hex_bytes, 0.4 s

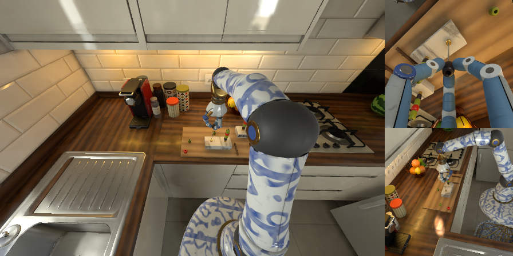R 110 465 463, 0 100 0, -36 0 93, 14, tips 0 -15 147, 13 7 146, -12 7 146. Base. Camera 1547, 0 72 69, 100 0 0

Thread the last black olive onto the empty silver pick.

7FD812B0E800800800FFB800800800800800800800800800800800800
